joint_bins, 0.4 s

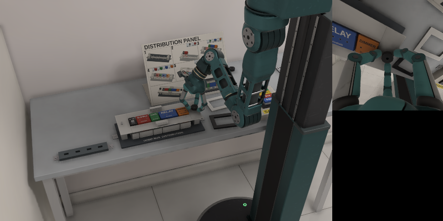R joints 81 -1 122 41 -105 120, 193 -274 82, 0 0 -100, -100 7 0, 34, tips 0 -25 152, 22 13 152, -22 13 152. Torso joints 766. Base. Camera 658 971 1159, -20 -74 -64, -96 28 -2

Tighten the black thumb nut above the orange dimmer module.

128 128 127 128 128 127 14 128 140 121 112 119 117 143 119 118 128 128 128 128
